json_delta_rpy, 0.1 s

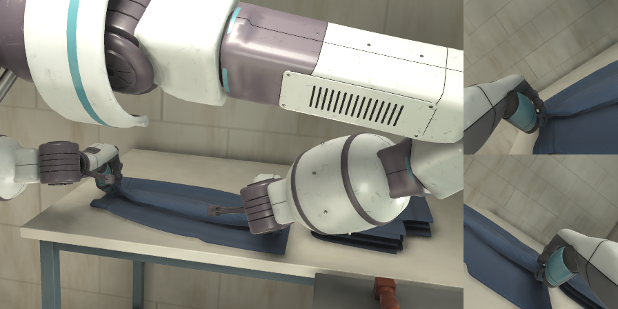R 515 -307 49, 57 7 -82, 81 11 57, 0, tips 22 48 153, 29 69 155, 4 64 154. L 577 104 43, 57 7 -82, -81 -11 -57, 1, tips 23 -47 153, 30 -70 155, 5 -68 155. Base. Camera -570 -551 500, 92 28 -27, 31 -95 6

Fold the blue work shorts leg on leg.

{"right": {"position": {"x": -1.5, "y": -0.2, "z": 0.8}, "grip": 0.59, "thumb": {"thumb_x": 0.0, "thumb_y": -5.3, "thumb_z": -1.9}, "index": {"index_x": 0.7, "index_y": 9.2, "index_z": -1.4}, "middle": {"middle_x": -0.5, "middle_y": 0.6, "middle_z": -1.9}}, "left": {"position": {"x": -1.3, "y": -0.1, "z": 0.1}, "grip": 0.57, "thumb": {"thumb_x": 0.4, "thumb_y": 6.0, "thumb_z": -0.8}, "index": {"index_x": -0.8, "index_y": 2.1, "index_z": -0.5}, "middle": {"middle_x": 1.7, "middle_y": -0.7, "middle_z": -1.0}}}
